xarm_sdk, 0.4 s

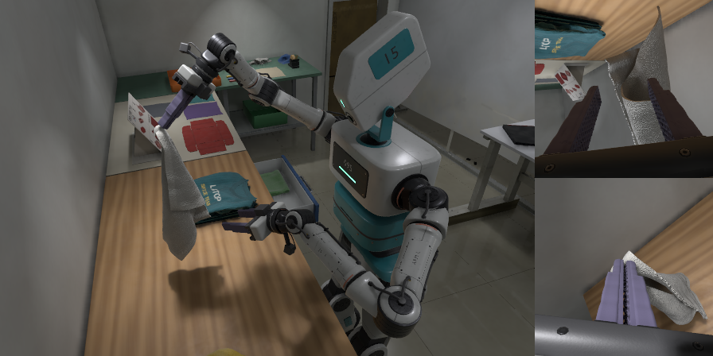R 645 -167 1398, 72 2 -70, -53 -63 -56, 3. L 507 -34 1106, 51 -76 -41, 83 56 0, 61. Base. Camera 664 809 1822, -25 -79 -56, -94 33 -4
right.set_servo_cartesian([645.2, -166.6, 1398.0, -141.0, -26.4, -60.0])
right.set_gripper_position(18)
left.set_servo_cartesian([507.3, -34.0, 1106.4, -180.0, 65.7, 123.9])
left.set_gripper_position(404)
base.move(0.0, 0.0, 0.0)

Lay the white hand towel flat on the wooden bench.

right.set_servo_cartesian([643.4, -160.6, 1401.3, -137.3, -19.9, -69.2])
right.set_gripper_position(0)
left.set_servo_cartesian([502.2, -35.8, 1098.4, -179.9, 66.0, 124.5])
left.set_gripper_position(384)
base.move(-0.1, 0.0, 0.0)
